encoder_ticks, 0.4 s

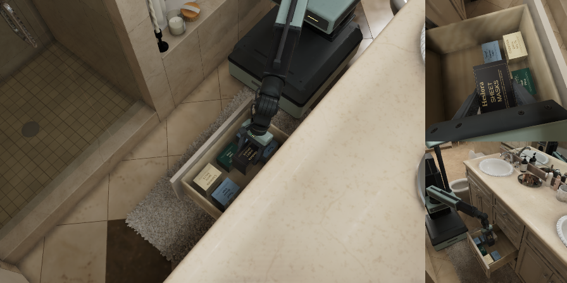R joints -25 176 -9 -71 26, 774 292 184, 36 1 -93, 0 -100 -1, 66. Torso joints 275. Camera 1265 654 1576, -29 -32 -90, -66 75 -6
1767,176,1947,1243,2346,66,275

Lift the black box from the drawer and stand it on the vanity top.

1767,176,1947,1243,2346,56,323
